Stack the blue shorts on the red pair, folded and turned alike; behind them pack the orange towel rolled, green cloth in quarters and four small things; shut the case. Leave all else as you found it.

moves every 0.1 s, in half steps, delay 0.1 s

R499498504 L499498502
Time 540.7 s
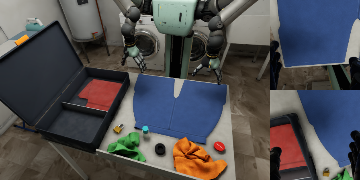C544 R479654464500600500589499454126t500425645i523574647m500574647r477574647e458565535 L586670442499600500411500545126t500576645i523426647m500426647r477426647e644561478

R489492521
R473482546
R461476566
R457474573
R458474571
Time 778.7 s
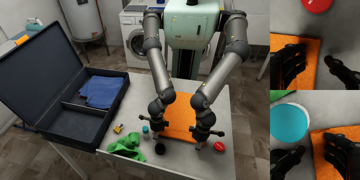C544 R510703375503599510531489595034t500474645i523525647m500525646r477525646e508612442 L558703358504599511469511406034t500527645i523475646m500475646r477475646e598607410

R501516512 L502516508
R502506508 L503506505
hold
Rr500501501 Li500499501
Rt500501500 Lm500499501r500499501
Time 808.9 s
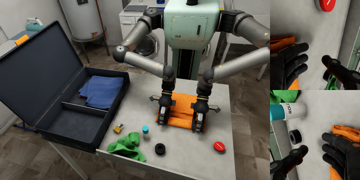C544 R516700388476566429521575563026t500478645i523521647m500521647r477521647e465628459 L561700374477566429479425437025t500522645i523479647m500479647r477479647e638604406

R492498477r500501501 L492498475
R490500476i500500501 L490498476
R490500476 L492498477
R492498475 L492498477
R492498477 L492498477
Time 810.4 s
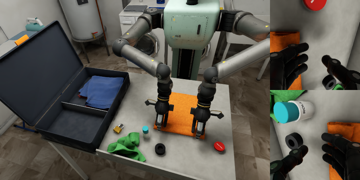C544 R513694379487590459528543586025t500478645i523521647m500521647r477521646e468614455 L558694364487590459472457414025t500522645i523479647m500479647r477479647e633595407

R501498510534502489500e542468477 L504498509536498489500e460504498
R499502513535502491500e546474478 L505504511536500487500
R499504513534500489500e556482475 L502504510534500487500
R501506510532500490500e558492475 L505506511532500490500
R500502508521500493500e541494483 L502502508519500495500
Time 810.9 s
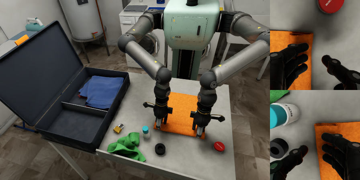C544 R513695382497600491531510595025t500478645i523521647m500521647r477521646e478606449 L560695367497600491469491405025t500522645i523479647m500479647r477479647e623596406

L501502506506500499500
hold
hold
hold
hold
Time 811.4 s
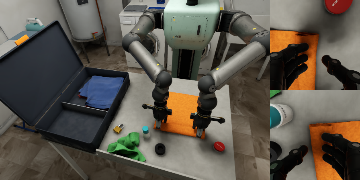C544 R514696383500600500531500595025t500478645i523521647m500521647r477521646e483605447 L560696368500600500469500405025t500522645i523479647m500479647r477479647e619597406

R500500502
R500500502 L500498502
hold
hold
R499508502512500497500t500498500i500502500m500502500r500502500 L503508503511500495500t500502500i500498500m500498500r500498500
R497518503521500495500t500495500i500505500m500505500r500505500e573508477 L505516505521500493500t500506500i500495500m500495500r500495500
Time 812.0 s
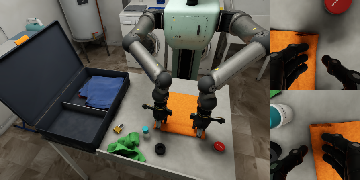C544 R514696383500600500531500595025t500478645i523521647m500521647r477521646e483605447 L560696368500600500469500405025t500522645i523479647m500479647r477479647e619597406

R495524503525500492500t500495500m500505500e599516475 L503522505525500492500i500495500
R496520499523500492500e618534476 L503522505525500492500
R500518502515500494500e597540485 L501522506515500496500
R502516501e554536494 L502522508508500498500
R501516506502500500500e531524498 L501518506
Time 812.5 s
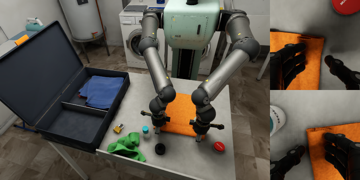C544 R513703383507598520530479593035t500473645i523526647m500526647r477526646e505611442 L561702369506598519469520407035t500528645i523474647m500475647r477474647e604604408

R501522512504500499500e523520500 L498522507502500500500
R498514509e515514500 L501514504
Re508512500
Rt500499501
Rt500498501i500500499 Lt500501501
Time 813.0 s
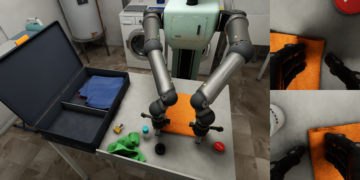C544 R513705383507597521530478593035t500474644i523526647m500526647r477526646e510614442 L561705370506598521470522407035t500527644i523474647m500474647r477474647e601607409

Rt500500501i500497499m500498500r500499500 L501504506501500498500t500500501i500502500m500502500r500502500
R499508513t500503501i500494500m500495500r500495500 L502504508t500497501i500506500m500505500r500505500
R500506515i500495500 L504504509t500496501
R502506516504500499500t500504500i500495500m500495500r500495500e496498501 L505504511504500499500i500506500m500505500r500505500
R502506516t500504500i500495500m500495500r500495500e496498501 L505502511t500495500i500506500m500505500r500506500
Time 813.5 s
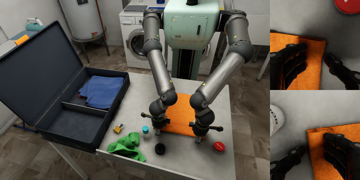C544 R513705383507598521530478593030t500475645i523523647m500523647r477524647e509614442 L561705370507597521470522407030t500525645i523478647m500477647r477477647e601607409

R503506518504500499500t500504500i500495500m500495500r500495500e494496501 L503502512504500499500t500495500i500506500m500505500r500505500
R502504516t500504500i500495500m500495500r500495500e494498501 L503502512t500495500i500506500m500505500r500505500
R502504514504500499500t500504500i500495500m500495500r500496500e502498501 L503500512502500500500t500495500i500506500m500505500r500505500
R500502515t500504500i500496500m500495500r500496500 L503498512502500500500t500495500i500506500m500505500r500505500
R502502514t500504500i500496500m500495500r500496500 L503498512502500500500t500495500i500506500m500505500r500505500
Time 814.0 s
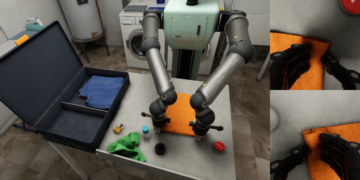C544 R514705385508597524530475592019t500480645i523516646m500517647r477517646e507611442 L562705372507597524470525408018t500520645i523485647m500484647r477484647e601607409

R502502514502500500500t500504501i500496501m500495500r500496501 L502500510501500498500t500494500i500506500m500506500r500505500
R501502512t500505500i500496501m500494500r500496501 L504500509501500498500t500494500i500506500m500506500r500505500
R501502512502500500500t500505500i500496501m500494500r500496501 L504500509502500500500t500494499i500507499m500506499r500506499
R499502513t500506499i500495500m500493499r500495500 L504500509t500498499i500507499m500507499r500506499e492496502
Rt500501500i500494500m500493499r500494500 L504502509502500500500i500507499m500507499r500506499e492494502
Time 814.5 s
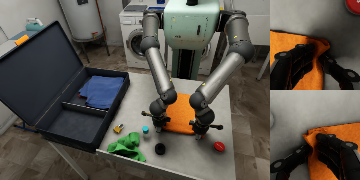C544 R515705387508596526529473592011t500484645i523510647m500512648r477511647e506610442 L562705373508596525470527408008t500515646i523492648m500489647r477490647e601607409

Ri500494500m500492499r500494500 L502502508i500507499m500507499r500506499
R500506508i500493499m500492499r500493499 Lm500507499r500506500
Rt500502499i500493499m500498499r500492499 Lt500498500m500507499r500506500
Rt500508497i500495498m500494497r500495498 Lm500507499r500506500
Rt500519492i500491495m500489495r500490495 Lt500488496i500508497m500508497r500506497
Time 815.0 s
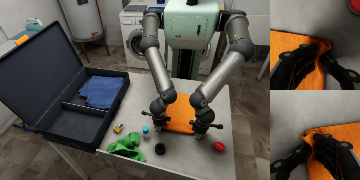C544 R515705388509596526529473592008t500482646i523505648m500508648r477506648e505609442 L563705374508596526470528409006t500517646i523497648m500493648r477494648e601605409

Rt500527487i500487493m500484493r500486492 Lt500477490i500513494m500513493r500511494
Rt500527486i500486493m500483492r500485492 Lt500470484i500516491m500517490r500515491
Li500515492m500517491
Ri500488494 Lt500473485r500513493
R498504507497502503500 L505500503494500501500
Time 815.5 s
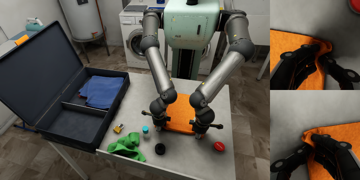C544 R515705388509596526529473592004t500487645i523502646m500508648r477504646e506609442 L562705374508596527470528409003t500514645i523500646m500493648r477498646e601605409

R499496511487502505500 L505492505485500504500
R499490513477500508500 L506484507477500506500
R501484512473500507500 L504480509475500506500
R501480512473500507500 L503480512475500508500
R501482512475500508500 L505484513475500508500
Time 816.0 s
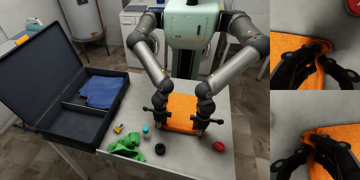C544 R515702389503599511531489595004t500487644i523500645m500508648r477503646e489603445 L563702375504599511469512406003t500514645i523502646m500493648r477499646e615600406

R503484512475500508500 L505486513473500509500
R503488514475500506500 L505488513475500508500
R504488515475502506500 L505488513475498508500
R503490518475502506500 L506488515475498508500
R503490518475500508500 L507490519475500508500
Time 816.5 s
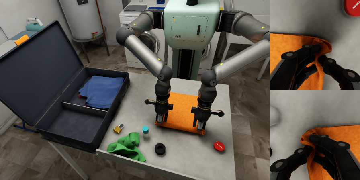C544 R516699392496599488531513594004t500487644i523498644m500508648r477502646e476597451 L564699378496599488469487406003t500514645i523502645m500493648r477500645e629596406

R505492519475500508500 L507492519475500508500
R505494519475500508500 L507494519475500508500
R505498519475500506500 L507496519475500508500
R505500521475500506500 L507500521475500508500
R506502523477500508500 L507502521475500508500
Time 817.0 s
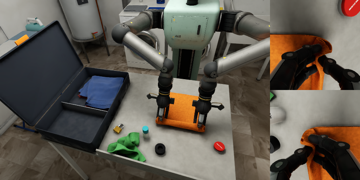C544 R517698396489593465529536589004t500487644i523497644m500508648r477502646e471595454 L565697382489593466471464411003t500514645i523503645m500493648r477500645e638595407

R506504523477500508500 L508506523477500506500t500474486e502504500
R506508523475500508500 L508506523477500506500
R506510525475500508500 L506508523475500508500
R505512526477500508500 L506512525477500508500
R506514525479502505500 L508516525479500505500
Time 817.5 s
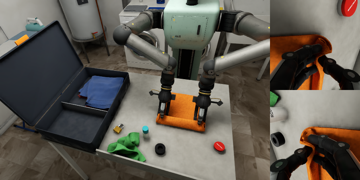C544 R519700401482582446525557579004t500487644i523497643m500508648r477502645e472597453 L567699387482583447474444421003t500514645i523504645m500494648r477500645e639597407

R506518523483502504500 L508518525481500505500
R504516517488500503500 L507514519487500505500
L502506510
R500500506498500500500
hold
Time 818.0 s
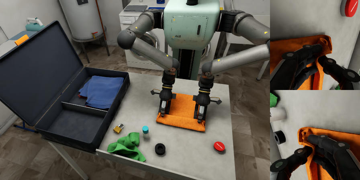C544 R520703405480575438524566572004t500487644i523496643m500508648r477502645e477602450 L568702391479575437477434428003t500514645i523504645m500494648r477501645e636602406

hold
hold
R500498500502500500500t500522488i500497498m500486493r500492495 L500498502501500498500t500477488i500506496m500515493r500507496
R500496500504500499500t500510495i500508501m500497497r500503499 L500496502503500497500t500489494i500494499m500503496r500495499
R499494502506500499500t500495499i500516502m500509499r500515501 L500494502506500499500t500504499i500479502m500489499r500485501
R499494504508500498500t500489500i500520502m500513499r500519501 L501494504508500498500t500510500i500483501m500486499r500479502
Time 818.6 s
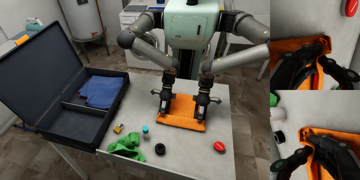C544 R520703405480576439524564573005t500487644i523500644m500510647r477505645e477601450 L568702391480577439476436427004t500513644i523500644m500491647r477497645e636602406

R501494506510500498500t500487501i500521502m500513499r500518501 L501494506510500498500t500512501i500477501m500486499r500480501
R504494509512500497500i500515502m500509500r500511501 L501494510512500497500i500487501m500491500r500488501
R505496513513500495500t500496501i500507501m500503500r500504500 L502496514514500497500t500504501i500492501m500496500r500496500
R505496519515500494500 L505496519515500494500i500499500
R506496523515500494500r500499500 L506496523515500494500m500501500
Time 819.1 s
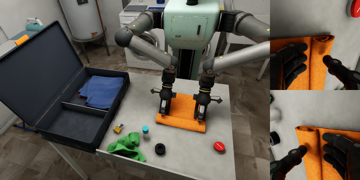C544 R521702407483583447526556579029t500476645i523523646m500523646r477523647e474599452 L569702393482583447474444421029t500524645i523477646m500477646r477477646e639599407

R508494525515500496500 L506494525515500494500i500501500
R506490523519502495500 L507488521519498493500
R504482517525502492500 L506482517525498492500e510472506
R502476508529500491500 L502476510529500491500
R500474502527500491500e488480511 L499474502527500491500
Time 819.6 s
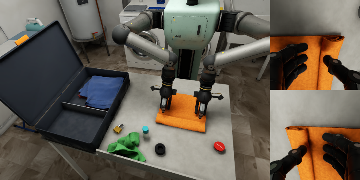C544 R523699412488592464529538588029t500476645i523522646m500522646r477522647e470597454 L571699398488592464471462412028t500524645i523478646m500478646r477478646e640595408

R500482500517500494500 L498480500517500496500
R500492502
hold
hold
hold
hold
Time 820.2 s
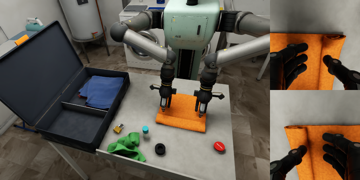C544 R523696413491596474530528591029t500476645i523522646m500522646r477522647e469594456 L571696399491596474470472409028t500524645i523478646m500478646r477478646e641592409

R497500488506500499500t500496500i500503500m500504500r500504500 L497500488505500497500t500503499i500496500m500496500r500497500
R492498477510500498500t500495500i500505500m500505500r500505500 L492498477509500496500t500505499i500495500m500495500r500495500
R491498471512500497500t500496500i500504500 L491498471512500497500t500504500r500496500
R491500473512500497500 L491500473514500497500
R491500473513500495500 L491500473514500497500
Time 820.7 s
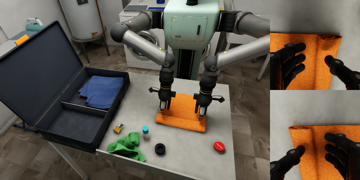C544 R521697408493598480530521593037t500472645i523526647m500527646r477526647e469594456 L569696394493598481470479407036t500528645i523474646m500474646r477474647e640592408

R489500474513500495500 L489498474513500495500
R489500474514500497500 L489500474513500495500
R489502474515500496500 L491500473513500495500
R491502473515500494500 L491502473515500496500
R491502473517500494500 L491504471519500495500
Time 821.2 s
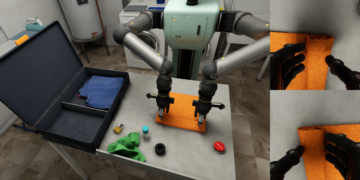C544 R519697400498600494531506595038t500472645i523527647m500527646r477527647e472596453 L567697386498600494469494405037t500528645i523473646m500473646r477473647e634593407

R491504471521500495500 L491506473521500493500
R489506474523500494500 L492506475523500492500
R493510479527500491500 L492508477527500491500
R494512485527502491500 L496510483527500491500
R498516490521502493500e576528474 L496516493521500493500
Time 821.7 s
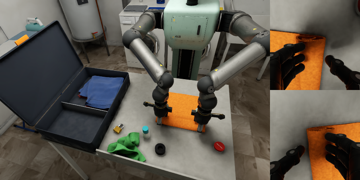C544 R516700394505598516530483594038t500472645i523527647m500527646r477527647e484600447 L565699379505599516469517406037t500528645i523473646m500473646r477473647e620597406

R500520498513500495500e558522483 L498522500513500495500
R501522504506498499500e536518489 L501524504507500496500
R501522506504500499500e529520493 L501522506504500499500
R500516506 L501516506
hold
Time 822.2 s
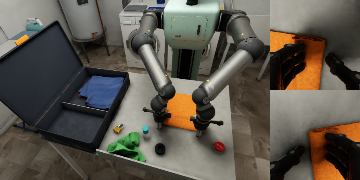C544 R516705393509596526530473591037t500473645i523527646m500527646r477527647e496605443 L564705379508596526470528409037t500528645i523474646m500474646r477473646e608603407

Li500499500
Rt500498501 Lt500501500m500499500
Rt500500501i500499500m500499500r500498500 Lt500499500i500501500m500501500r500501500
R501506510t500504501i500495500m500496500r500495500 L501502506t500495500i500504500m500504500r500505500
R501506512 L502502508502500500500
R502506514504500499500t500504500i500495500m500496500r500495500 L502500510i500504500m500504500r500505500
R501504512t500504500i500495500m500496500r500495500 L502498510501500498500t500496500i500504500m500504500r500505500
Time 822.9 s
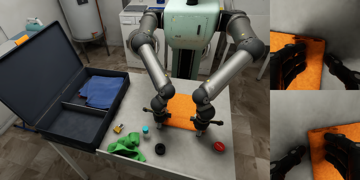C544 R517705393509596526530473591032t500476645i523525647m500525646r477525647e496605444 L565705379508596526470528409031t500525645i523475646m500476646r477476647e608603407

R503502512t500505500i500495500m500496500r500495500 L502498510t500496500i500504500m500504500r500505500
R501502512502500500500i500495500m500496500r500495500 L502498510502500500500t500496500i500504500m500504500r500505500
R501502512t500504500i500496500m500496500r500495500 L502498510t500496500i500504500m500504500r500505500
R503502512502500501500t500504500i500496500m500497501r500495500 L502498510t500496500i500504500m500504500r500505500
R501500510t500504500i500496500m500497501r500496500 L502498510502500500500t500496500m500504500r500505500
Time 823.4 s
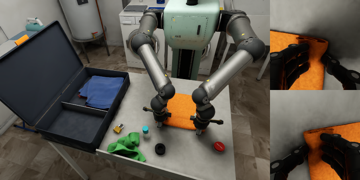C544 R517705395510596528530471591020t500481645i523518646m500519646r477518646e495605444 L565705381509596528470529409021t500520645i523482646m500481646r477483646e609603407

R501500510t500504500i500496500m500497500r500496500 L504498507t500496500i500503500m500504500r500505500
R501500510500500500500t500505500i500496500m500495500r500496500 L502500508t500496500i500503500m500504500r500505500
R501502512502500500500t500505500i500496500m500495500r500496500 L502498510501498498500t500496500i500503501m500504500r500505500
R501502512t500505500i500496500r500496500 Lt500495500i500503501m500504500r500505500
R501502510t500505500i500496500m500495500r500496500 L502500508i500504501m500504500r500505500
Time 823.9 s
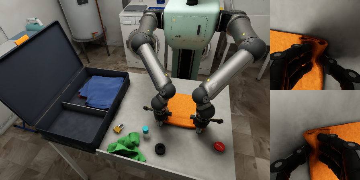C544 R518704396510595529530469590011t500486645i523513646m500514647r477512646e495605444 L565704383510595530471531410011t500515645i523486646m500486646r477489647e609603407

Rt500505500i500496501m500494500r500496501 Lt500495500i500505500m500505500r500506500
Rt500505500i500495500r500496500 Lt500495500i500506500m500505500r500507499
Rt500500499i500494500m500493499r500495500 Lt500497500i500506500m500505500r500507499
Rt500500499i500493499m500492498r500494499 Lt500499500i500506500m500506500r500508499
Ri500493499m500496498r500493499 Lt500499499i500507499m500507499
